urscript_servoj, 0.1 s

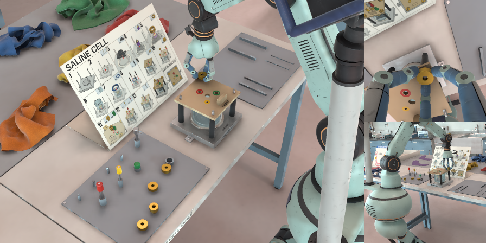R joints 14 26 97 3 49 127, 484 -128 130, 0 0 -100, -80 -60 0, 24, tips 0 -20 146, 18 10 146, -17 10 146. Torso joints 269. Base. Camera -182 870 1100, 43 -57 -70, -80 -60 -1
servoj([0.2528, 0.4513, 1.6889, 0.0459, 0.8617, 2.2170])
rq_move(212)
set_thumb([0.000, -0.020, 0.146])
set_index([0.018, 0.010, 0.146])
set_middle([-0.017, 0.010, 0.146])
set_torso([0.269])
set_base([0.000, 0.000, 0.0000])

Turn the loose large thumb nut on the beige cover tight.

servoj([0.2528, 0.4526, 1.6872, 0.0459, 0.8629, 2.7317])
rq_move(238)
set_thumb([0.000, -0.012, 0.142])
set_index([0.007, 0.005, 0.142])
set_middle([-0.007, 0.001, 0.141])
set_base([0.000, 0.000, 0.0001])
